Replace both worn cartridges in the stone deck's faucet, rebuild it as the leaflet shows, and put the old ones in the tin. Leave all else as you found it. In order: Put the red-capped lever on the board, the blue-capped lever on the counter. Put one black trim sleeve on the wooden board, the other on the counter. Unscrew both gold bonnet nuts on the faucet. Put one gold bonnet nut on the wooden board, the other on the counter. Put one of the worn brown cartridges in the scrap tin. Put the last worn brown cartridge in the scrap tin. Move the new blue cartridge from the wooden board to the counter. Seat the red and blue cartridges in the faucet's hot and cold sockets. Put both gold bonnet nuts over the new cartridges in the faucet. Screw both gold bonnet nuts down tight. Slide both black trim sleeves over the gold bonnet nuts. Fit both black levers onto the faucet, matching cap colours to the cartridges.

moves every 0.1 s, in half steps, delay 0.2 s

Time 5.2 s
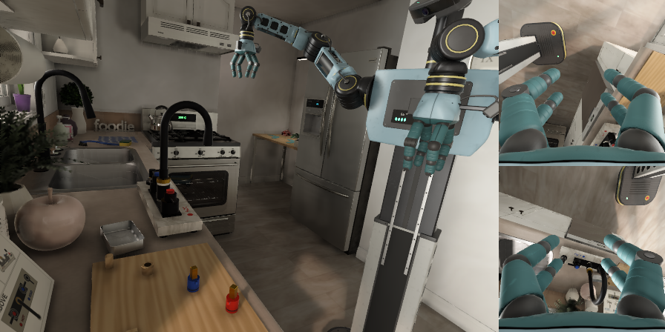C514 R491477553500600500574500433056t519464631i519536631m481536631r481464631e564445547 L587524380500600500428500430055t519536631i519464631m481464631r481536631e660460358

hold
hold
hold
hold
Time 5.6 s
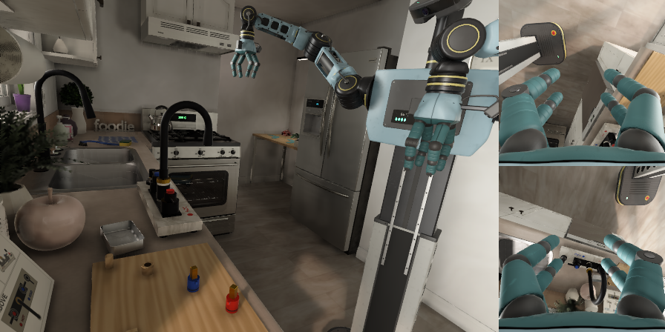C514 R491476553500600500574500433056t519464631i519536631m481536631r481464631e564445547 L587524380500600500428500430055t519536631i519464631m481464631r481536631e660460358

hold
R505502498498498499500
R507514495495496497500
R507530488488490496500
R507550479481482492500
R508568463472472490500e488550532
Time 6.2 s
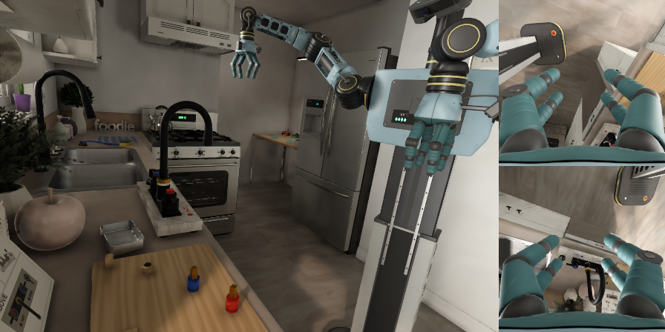C514 R491478553501600498575498434056t519464631i519536631m481536631r481464631e564445547 L587524380500600500428500430055t519536631i519464631m481464631r481536631e660460358

R511582445465464488500e482566538
R512588422459454487500e476580537
R514588397454444489500e469588529
R519580370449436489500e460594520
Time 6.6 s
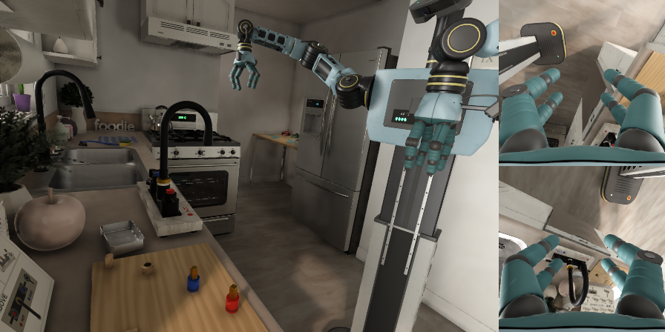C514 R492490545509598482585483450056t519464631i519536631m481536631r481464631e563453552 L587524380500600500428500430055t519536631i519464631m481464631r481536631e660460358

R528566349448432491500e454596510
R537548341454430494500e446596499
R550532341460434495500e451586490
R561516347471440496500e451574481
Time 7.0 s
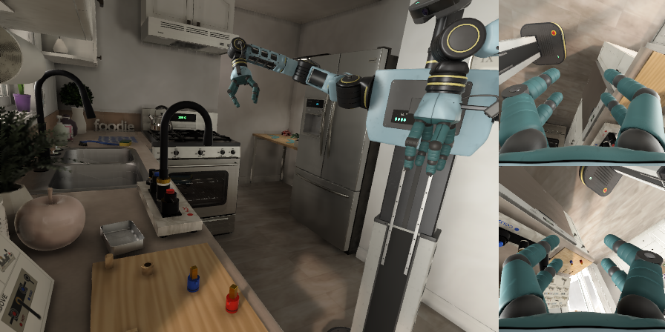C514 R497505518529587459595468499056t519464631i519536631m481536631r481464631e555473557 L587524380500600500428500430055t519536631i519464631m481464631r481536631e660460358

R572504359480448499500e452566475 Le496504500
R579492372490452502500e452556470 Le496504498
R584484384499456506500e453542464 Le495496502
R589478396505458512500e454528462 Le496496503
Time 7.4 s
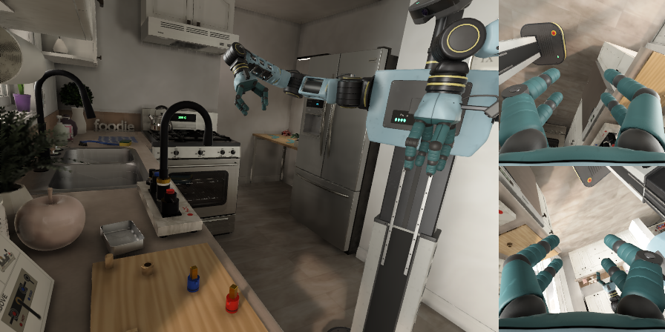C514 R506508495542581459590469531056t519464631i519536631m481536631r481464631e548482554 L587524380500600500428500430055t519536631i519464631m481464631r481536631e661460358

R591472410509462518500e456516459 Le496496503
R591470426509464525500e461502462
R587470442512468529500e463492463 Le497502501
R583474458513472532500e470482466
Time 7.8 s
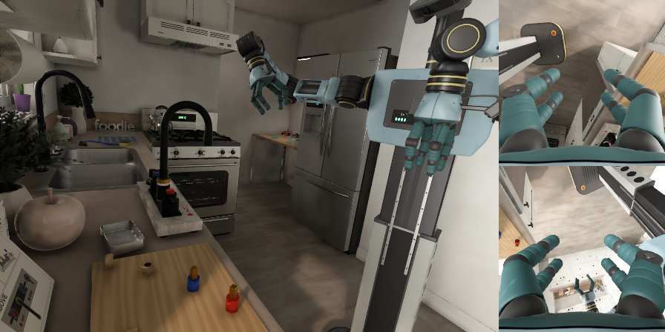C514 R523503476543587475580476554056t519464631i519536631m481536631r481464631e539488546 L587524380500600500428500430055t519536631i519464631m481464631r481536631e660460358

R576478472514476534500e476474469
R567484484514480534500
R557488491514484534500
R548490498513490532500e488472480
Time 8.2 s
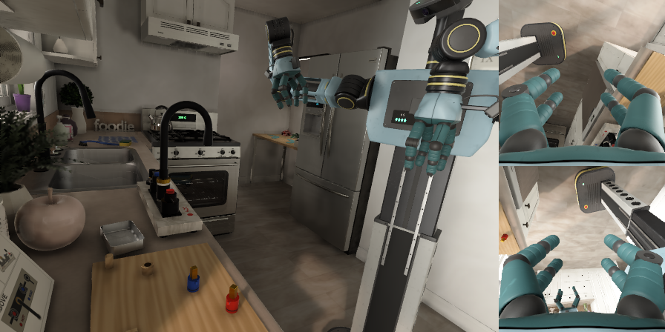C514 R534500470529595488575485564056t519464631i519536631m481536631r481464631e535486542 L587524380500600500428500430055t519536631i519464631m481464631r481536631e660460358

R539492503511492531500e491474484
R531496505509496525500e497478489
R523498508507496522500e501480494
R517498507505498516500e504478500
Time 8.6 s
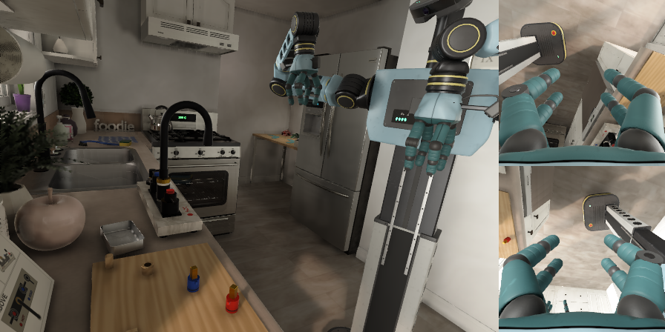C514 R542499470509599497572495569056t519464631i519536631m481536631r481464631e532481539 L587524380500600500428500430055t519536631i519464631m481464631r481536631e660459358

R511498506e506480501
R507498504502500505500e504488502
hold
hold
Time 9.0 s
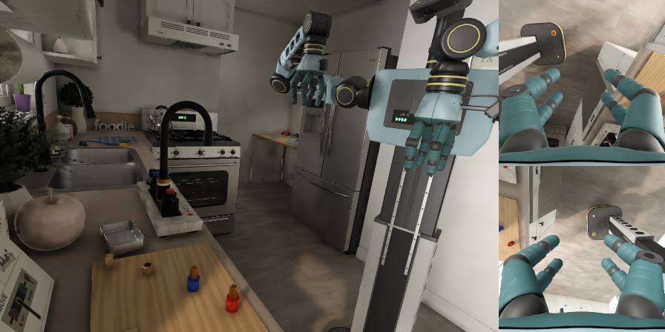C514 R544499471500600500572500570056t519464631i519536631m481536631r481464631e533477538 L587524380500600500428500430055t519536631i519464631m481464631r481536631e660460358

hold
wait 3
R504500502
hold
hold
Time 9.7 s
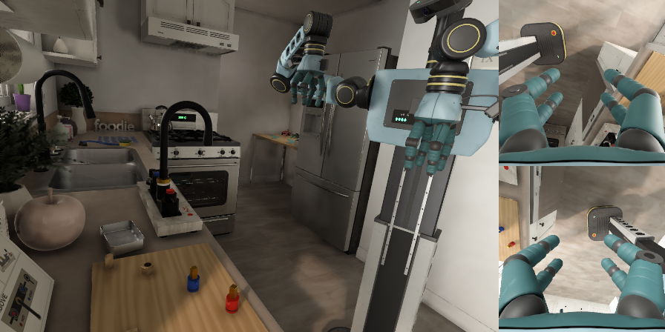C514 R544499471500600500572500570056t519464631i519536631m481536631r481464631e533477538 L587524380500600500428500430055t519536631i519464631m481464631r481536631e660460358

hold
hold
B503495498
B507488495
B511480493
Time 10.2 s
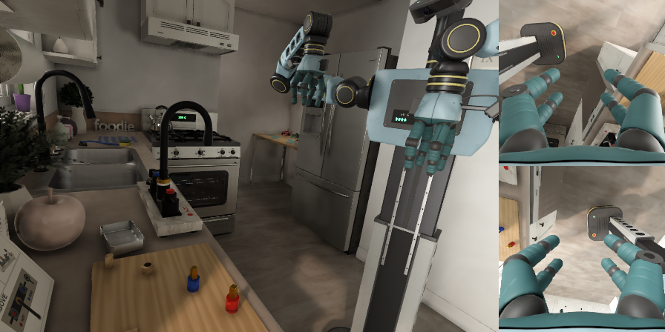C514 R544499471500600500572500570056t519464631i519536631m481536631r481464631e532478539 L587524380499600500428500431055t519536631i519464631m481464631r481536631e659460358

L491500504499500497500 B514473490
B518466488
B522460485
B525455483
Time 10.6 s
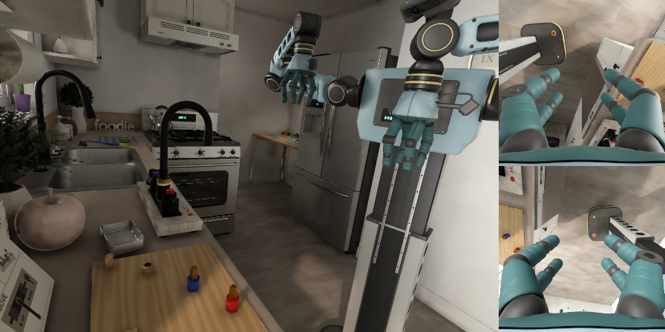C514 R534499476499600500573500568056t519464631i519536631m481536631r481464631e526477543 L575524383500600500427500432055t519536631i519464631m481464631r481536631e649460360

B527450481
B528445480
B530442479
B532440478
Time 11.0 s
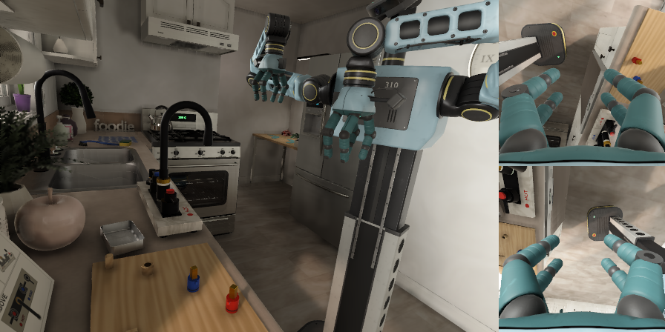C514 R509499489500600500577500563056t519464631i519536631m481536631r481464631e503478557 L544524394500600500423500437055t519536631i519464631m481464631r481536631e614460367

B533438477
L502500501 B532438477
B532439477
B532440478
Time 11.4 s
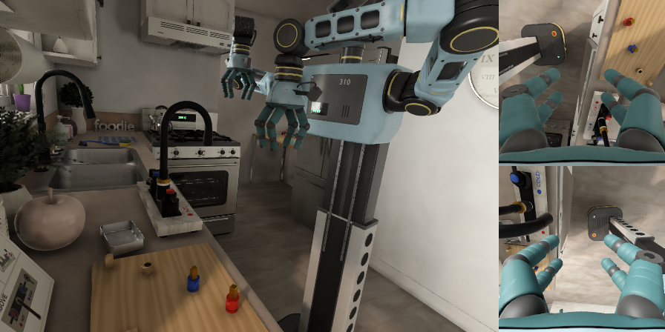C514 R481499506500600500581500558056t519464631i519536631m481536631r481464631e481478574 L510524409500600500419500442055t519536631i519464631m481464631r481536631e579459377

R507498499500500500500 B530443479
B528447480
B526451481
B524455483
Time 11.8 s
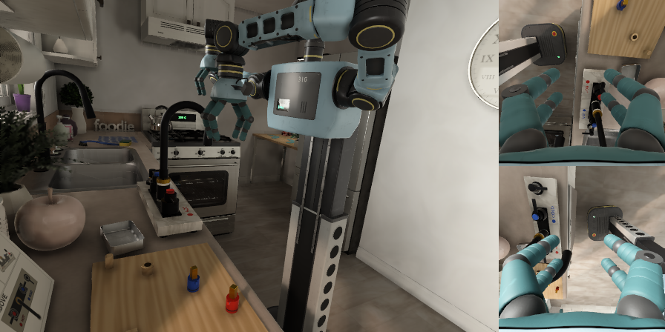C514 R456499524500600500585500553056t519464631i519536631m481536631r481464631e461478592 L479524425500600500415500447055t519536631i519464631m481464631r481536631e546459388

B521461486
B517468488
B513475491
B510483493
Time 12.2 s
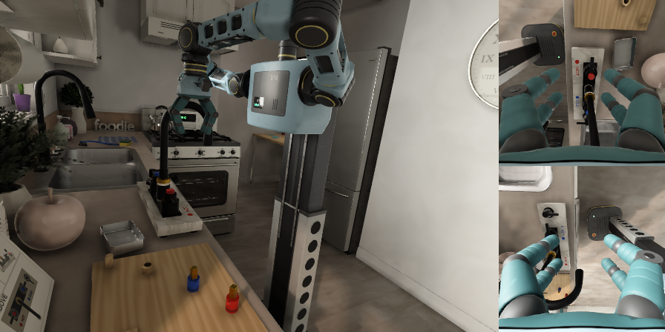C514 R441499535500600500587500549056t519464631i519536631m481536631r481464631e450477602 L460524437500600500413500451055t519536631i519464631m481464631r481536631e528459395

B506490496
hold
hold
hold
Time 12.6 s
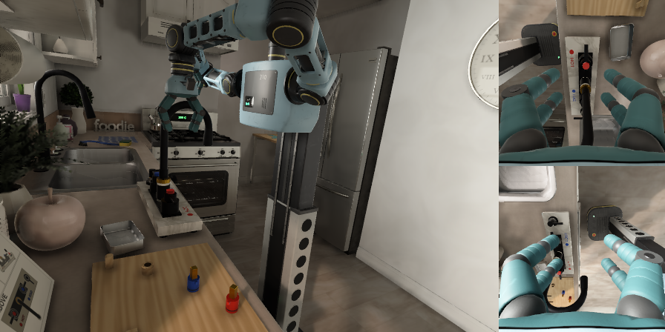C514 R435499541500600500588500548056t519464631i519536631m481536631r481464631e443477608 L453524441500600500412500452055t519536631i519464631m481464631r481536631e518460400

hold
hold
hold
R502504501 L502504501
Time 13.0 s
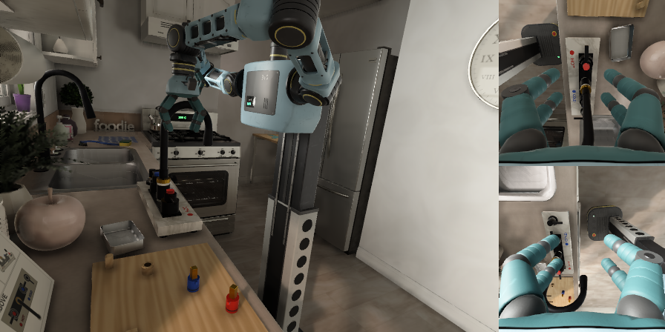C514 R436499540500600500588500548056t519464631i519536631m481536631r481464631e444478608 L453524441500600500412500452055t519536631i519464631m481464631r481536631e517460400

R505516498e500516500 L505516498e500518500
R505530498e500532500 L505532498e500534500
R505546498e498546499 L505548498e500550500
R503558499e500556500 L503558499e498556499
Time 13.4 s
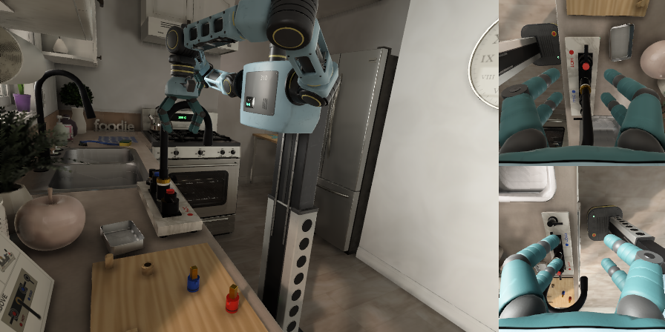C514 R436502540500600500588500548056t519464631i519536631m481536631r481464631e444480608 L453526441500600500412500452055t519536631i519464631m481464631r481536631e517462400

R503564499e500560500 L503564499e496558498
R502556501e500554500 L503556499e498554499
R504550500e500550500 L503550499e498550499
R504546500e500546500 L504546500e497548501
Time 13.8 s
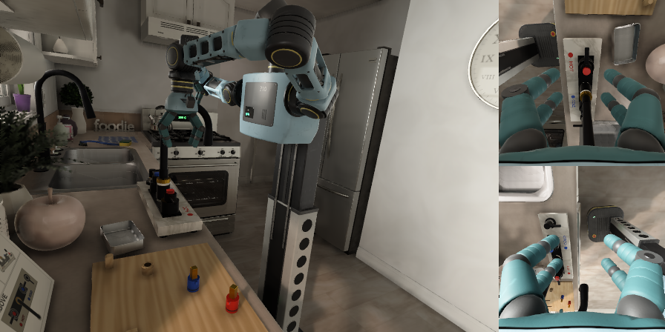C514 R436511540500600500588500548056t519464631i519536631m481536631r481464631e444488608 L453536441500600500412500452055t519536631i519464631m481464631r481536631e517469400

R504544500e500544500 L504544500e499548502
R503546499e500546500 L504548500e499550502
R503548499e498548499 L503550499e499552502
R503550499e498550499 L503552499e498554499
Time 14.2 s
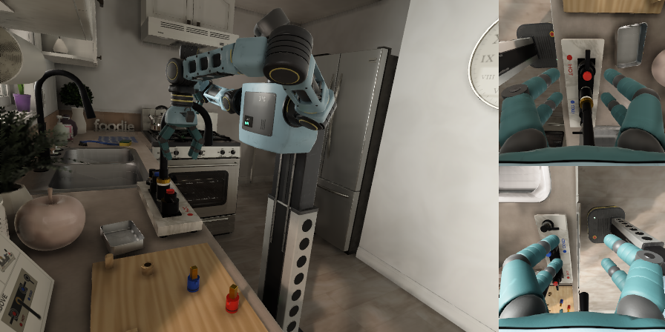C514 R436519540500600500588500548056t519464631i519536631m481536631r481464631e444497608 L453544441500600500412500452055t519536631i519464631m481464631r481536631e517478400

R503548499e500548500 L503548499e498550499
R504544500e500546500 L503544499e500548500
R504536500e499540497 L503536499e501544503
R504522500 L503522499e501532503
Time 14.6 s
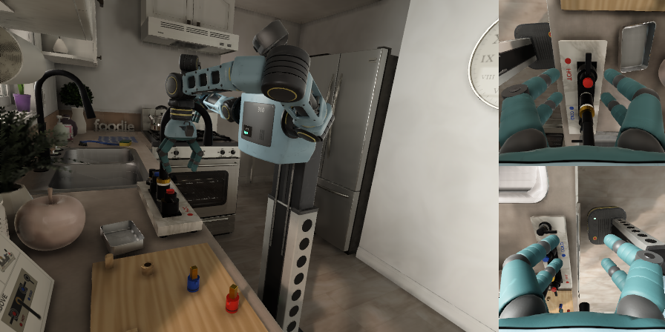C514 R436528540500600500588500548056t519464631i519536631m481536631r481464631e444506608 L453553441500600500412500452055t519536631i519464631m481464631r481536631e517487400

hold
hold
hold
R498516478 L496508507
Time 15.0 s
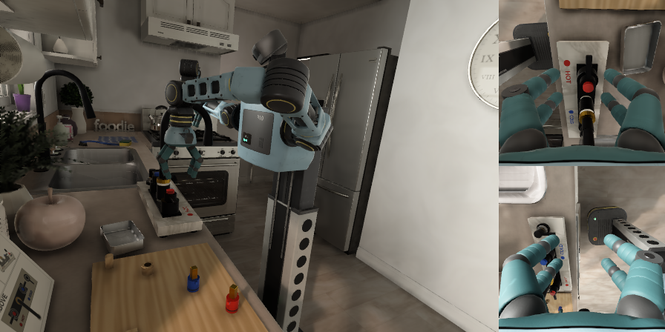C514 R436532540500600500588500548056t519464631i519536631m481536631r481464631e444511608 L453557441500600500412500452055t519536631i519464631m481464631r481536631e517493400

R491530457 L491514513
R484546433e473458465 L483522518
R479556416e464452452 L481524519
R478562405 L479526523
R477564402 L481524524
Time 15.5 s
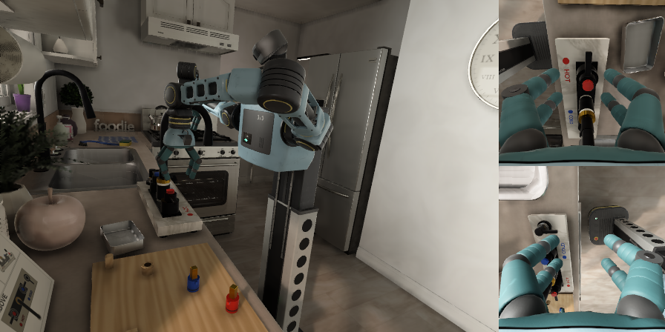C514 R434536534500600501588500547056t519464631i519536631m481536631r481464631e441506605 L451559443500600500412500452055t519536631i519464631m481464631r481536631e515494401

R477564402 L483522520501498503500
R477566402 L486520518
R477566402 L488516514
R479566403 L492512511
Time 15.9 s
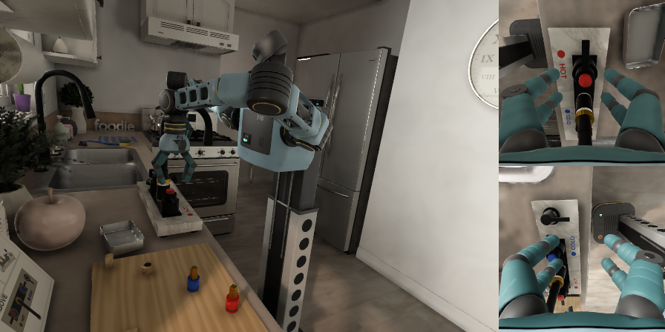C514 R429549516501600502588499547056t519464631i519536631m481536631r481464631e432495589 L447564447500600500412500452055t519536631i519464631m481464631r481536631e509496405

R479562407496498503500
R483556416e474492412 L501502503
R485544433e482496427
R490532450
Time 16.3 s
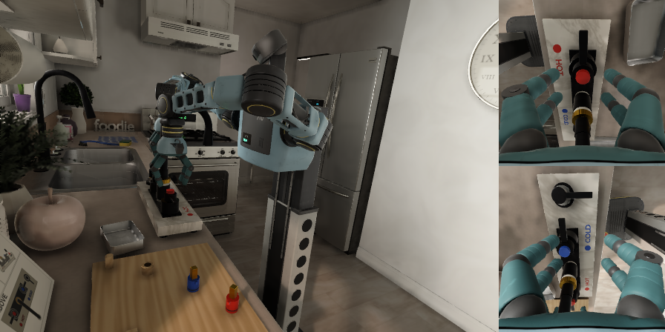C514 R425559501501600502588499548056t519464631i519536631m481536631r481464631e427492575 L445566449500600500412500452055t519536631i519464631m481464631r481536631e507496406

R495518470
R499508488497500501500
hold
hold
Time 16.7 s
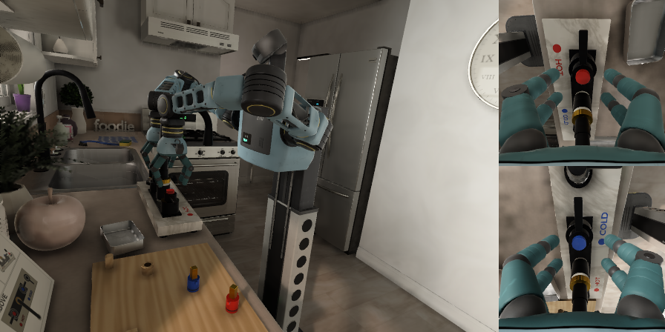C514 R422566491500600501588500548056t519464631i519536631m481536631r481464631e424492564 L445566449500600500412500452055t519536631i519464631m481464631r481536631e507496406

hold
hold
L502500501
R500498500
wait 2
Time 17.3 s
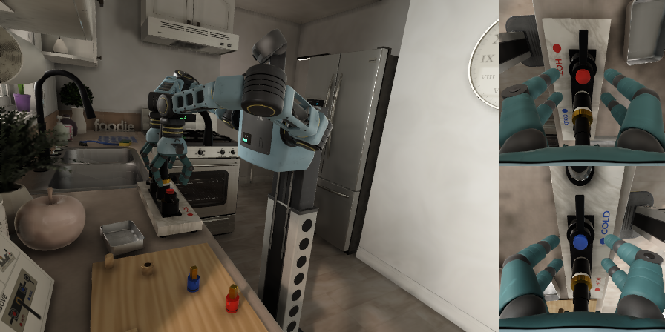C514 R422566491500600500588500548056t519464631i519536631m481536631r481464631e424492565 L445566449500600500412500452055t519536631i519464631m481464631r481536631e507496406

hold
R502518501t500505500i500495500m500495500r500505500 L500518500t500495500i500505500m500505500r500495500
R500538500 L497538501
R499552502t500505500i500495500m500495500r500505500 L497550501t500495500i500505500m500505500r500495500
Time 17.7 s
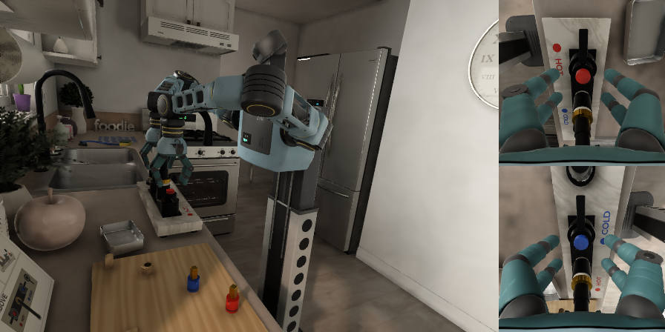C514 R422566491500600500588500548056t519464631i519536631m481536631r481464631e424492565 L445566449500600500412500452055t519535631i519464631m481464631r481536631e507496406

R500552500t500505500i500495500m500495500r500505500 L500550500t500495500i500505500m500505500r500495500
R502542501t500505500i500495500m500495500r500505500 L503542499500500500500t500495500i500505500m500505500r500495500
R504530500t500505500i500495500m500495500r500505500 L503530499t500495500i500505500m500505500r500495500
R504516500t500505500i500495500m500495500r500505500 L504516500t500495500i500505500m500505500r500495500
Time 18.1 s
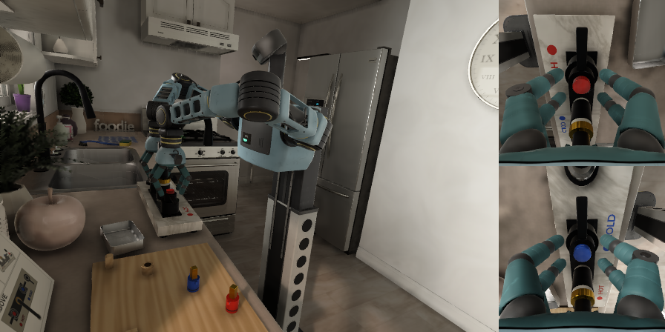C514 R421576491500600500588500548041t519472631i519529631m481529631r481471631e422495563 L444575449500600500412500452040t519528631i519471631m481471631r481529631e505500406

Rt500504500i500495500m500495500r500505500 Lt500495500i500505500m500505500r500495500
Rt500504500i500495500m500495500r500505500 L502502501t500495500i500505500m500505500r500495500
Rt500504500i500495500m500495500r500505500 Lt500495500i500505500m500505500r500495500
Rt500504500i500495500m500495500r500505500 Lt500495500i500505500m500505500r500495500
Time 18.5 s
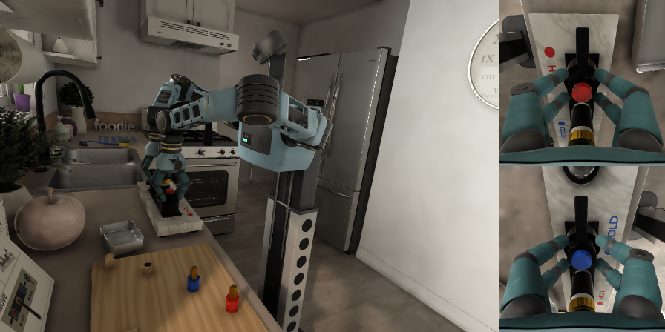C514 R422578491500600500588500548031t519477631i519524631m481524631r481476631e422496562 L444578449500600500412500452030t519522631i519476631m481476631r481524631e504501406

Rt500504500i500495500m500495500r500505500 Lt500495500i500505500m500505500r500495500
Rt500504500i500495500m500495500r500505500 Lt500501500i500501500m500505500r500495500
Rt500504500i500495500m500495500r500505500 Lt500501500m500505500r500495500
Rt500502500i500496499m500496499r500504499 Lm500505500r500495500
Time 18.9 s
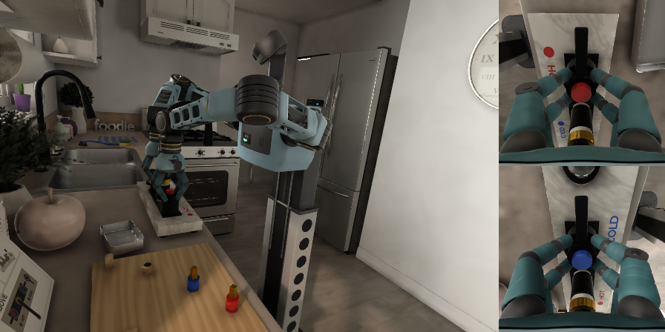C514 R421578490500600500588500548020t519482631i519518631m481519631r481481631e422496562 L444578449500600500412500452023t519519632i519480632m481482631r481518631e504501406

Rt500507497i500488495m500487495r500513495 Lm500501500r500495500
Rt500513494i500480490m500479490r500522490 Lt500495499i500507498m500505498r500495498
R502498501t500514494i500478490m500476489r500524489 L503498499t500489496i500516494m500514494r500487494
R504494502m500478490 L504492500t500484493i500525489m500523488r500479489
